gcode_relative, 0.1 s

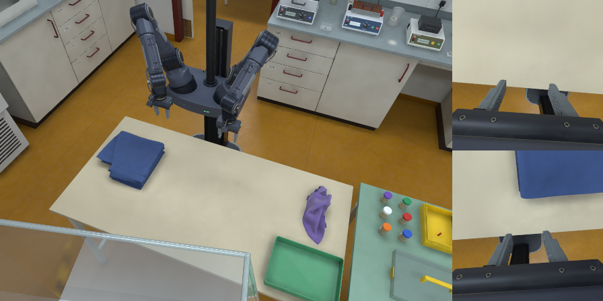R 382 -107 233, 0 0 -100, 1 -100 0, 50. L 400 262 229, 0 0 -100, 1 -100 0, 70. Base. Camera 1409 564 1410, -61 -18 -77, -34 94 5

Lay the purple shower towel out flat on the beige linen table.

T1 G91 G1 X0.0 Y1.5 Z0.1
T2 G91 G1 X0.0 Y1.5 Z-0.4
M100 (base) -0.9 31.5 0.0
